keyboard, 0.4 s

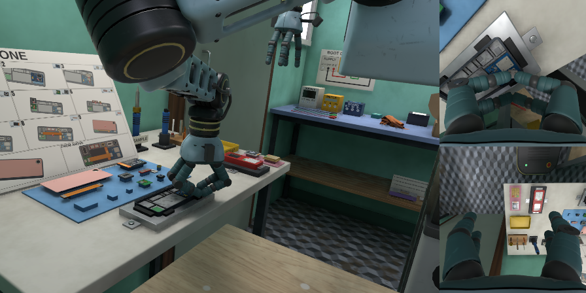R 185 -3 981, 0 100 0, -53 0 -85, 112, tips 19 -66 131, 19 66 131, -19 66 131, -19 -66 131. L -15 282 622, 0 100 0, 93 0 36, 3, tips 19 10 109, 19 -10 110, -19 -6 108, -19 6 107. Base. Camera 1119, 3 26 96, 99 -11 0

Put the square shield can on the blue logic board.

L> d4 r1 w3 q13 x3
